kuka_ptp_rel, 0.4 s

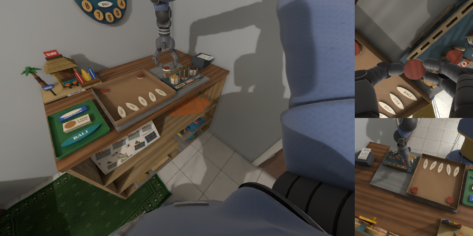R joints 125 19 -125 83 -72 34 -103, 882 -127 107, 1 1 -100, -31 -95 -1, 38, tips 0 -31 159, 15 27 159, -15 33 161. Torso joints 461. Base. Camera 133 -21 455, 65 -15 -74, -23 -97 0

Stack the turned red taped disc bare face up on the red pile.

PTP_REL {A1 0.93, A2 7.14, A3 -0.97, A4 3.76, A5 -1.29, A6 -2.56, A7 7.18}
GRIP(23.4)
